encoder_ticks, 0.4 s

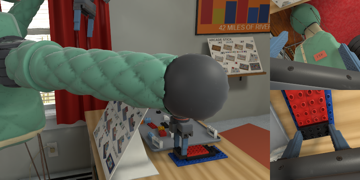R joints 95 74 -115 122 -101 71 70, 604 -406 851, 0 0 -100, -34 -94 0, 56. L joints 142 23 -99 127 149 -65 41, 364 -91 1310, -21 -15 -97, -72 -65 26, 110. Torso joints 673. Base. Camera -42 -1020 1336, 55 79 -27, 82 -58 -2
3124,2887,742,3441,903,2860,2844,56,3666,2307,926,3497,3744,1304,2520,110,673,0,0,2048

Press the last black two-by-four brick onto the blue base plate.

3114,2883,740,3436,895,2851,2845,47,3667,2307,926,3497,3745,1304,2520,110,673,0,0,2048
